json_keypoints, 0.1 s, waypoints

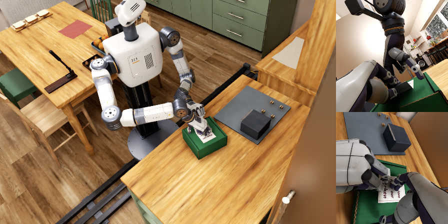R 583 32 102, -8 -12 -99, 57 81 -15, 68, tips 15 4 124, 24 87 125, 6 88 124, -10 41 66, -22 39 59. L 551 69 111, 81 -11 -58, -59 -4 -81, 0, tips 15 -40 124, 24 -50 126, 6 -52 125, -10 -43 56, -22 -42 50. Base. Camera 1327 -473 1288, -60 29 -74, 54 83 -12
{"right": {"points": [593.0, 47.0, 221.1, 557.5, -3.1, 108.9, 608.1, 68.0, 95.9], "thumb": [15.2, 4.2, 124.3], "index": [23.6, 86.6, 125.0], "middle": [6.2, 88.3, 124.5], "ring": [-9.7, 40.6, 65.5], "little": [-21.5, 38.9, 59.4]}, "left": {"points": [454.3, 82.2, 180.1, 545.2, 68.2, 102.4, 557.0, 69.0, 118.6], "thumb": [14.7, -39.5, 124.4], "index": [24.1, -50.1, 125.6], "middle": [5.9, -52.3, 125.2], "ring": [-10.0, -43.2, 55.5], "little": [-22.0, -42.0, 50.4]}, "base": [0.0, 0.0, 0.000]}

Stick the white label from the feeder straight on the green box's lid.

{"right": {"points": [594.4, 46.7, 211.2, 555.8, -6.8, 101.0, 608.1, 66.5, 85.1], "thumb": [14.9, 3.8, 124.3], "index": [23.6, 91.9, 125.0], "middle": [6.4, 89.5, 125.3], "ring": [-9.8, 40.6, 64.2], "little": [-21.3, 38.8, 59.4]}, "left": {"points": [453.6, 82.2, 181.5, 545.5, 67.8, 105.0, 557.0, 68.6, 121.4], "thumb": [14.7, -38.0, 124.4], "index": [24.2, -50.7, 125.6], "middle": [5.6, -53.3, 125.2], "ring": [-10.3, -42.6, 55.7], "little": [-21.3, -41.1, 50.9]}, "base": [0.0, -0.1, 0.000]}
